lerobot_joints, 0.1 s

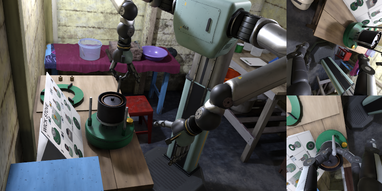R joints 107 37 -113 124 -72 4 35, 428 -159 268, 1 0 -100, -77 64 0, 6, tips 0 -13 144, 23 88 140, 0 11 146, -23 88 141. L joints 100 54 -124 92 -44 32 -141, 543 249 223, -4 -55 -84, -7 -83 55, 126, tips 0 76 145, 23 -74 146, 0 -74 147, -23 -74 146. Torso joints 835. Base. Camera 1170 642 846, -65 -56 -52, -71 69 14
{"right_j1.pos": 106.8, "right_j2.pos": 37.1, "right_j3.pos": -112.8, "right_j4.pos": 124.1, "right_j5.pos": -72.2, "right_j6.pos": 3.6, "right_j7.pos": 34.6, "right_grip.pos": 5, "right_thumb_x.pos": 0.0, "right_thumb_y.pos": -12.9, "right_thumb_z.pos": 144.2, "right_index_x.pos": 23.0, "right_index_y.pos": 88.4, "right_index_z.pos": 140.4, "right_middle_x.pos": 0.0, "right_middle_y.pos": 10.8, "right_middle_z.pos": 146.0, "right_ring_x.pos": -23.0, "right_ring_y.pos": 87.5, "right_ring_z.pos": 141.0, "left_j1.pos": 100.0, "left_j2.pos": 54.4, "left_j3.pos": -123.7, "left_j4.pos": 91.5, "left_j5.pos": -43.6, "left_j6.pos": 32.2, "left_j7.pos": -141.0, "left_grip.pos": 100, "left_thumb_x.pos": 0.0, "left_thumb_y.pos": 75.6, "left_thumb_z.pos": 144.9, "left_index_x.pos": 23.0, "left_index_y.pos": -73.7, "left_index_z.pos": 146.5, "left_middle_x.pos": 0.0, "left_middle_y.pos": -74.0, "left_middle_z.pos": 146.5, "left_ring_x.pos": -23.0, "left_ring_y.pos": -73.9, "left_ring_z.pos": 146.5, "t1.pos": 834.7, "forward.pos": 0.0, "left.pos": 0.0, "turn_left.pos": 0.0}

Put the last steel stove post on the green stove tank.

{"right_j1.pos": 106.0, "right_j2.pos": 36.3, "right_j3.pos": -112.6, "right_j4.pos": 123.9, "right_j5.pos": -71.7, "right_j6.pos": 3.1, "right_j7.pos": 34.9, "right_grip.pos": 0, "right_thumb_x.pos": 0.0, "right_thumb_y.pos": -0.8, "right_thumb_z.pos": 138.9, "right_index_x.pos": 23.0, "right_index_y.pos": 90.0, "right_index_z.pos": 139.6, "right_middle_x.pos": 0.0, "right_middle_y.pos": -8.7, "right_middle_z.pos": 136.5, "right_ring_x.pos": -23.0, "right_ring_y.pos": 89.4, "right_ring_z.pos": 140.1, "left_j1.pos": 100.0, "left_j2.pos": 54.5, "left_j3.pos": -123.7, "left_j4.pos": 91.6, "left_j5.pos": -43.6, "left_j6.pos": 32.1, "left_j7.pos": -141.0, "left_grip.pos": 100, "left_thumb_x.pos": 0.0, "left_thumb_y.pos": 75.7, "left_thumb_z.pos": 144.9, "left_index_x.pos": 23.0, "left_index_y.pos": -73.9, "left_index_z.pos": 146.9, "left_middle_x.pos": 0.0, "left_middle_y.pos": -73.4, "left_middle_z.pos": 146.9, "left_ring_x.pos": -23.0, "left_ring_y.pos": -74.6, "left_ring_z.pos": 146.7, "t1.pos": 834.7, "forward.pos": 0.0, "left.pos": 0.0, "turn_left.pos": 0.0}
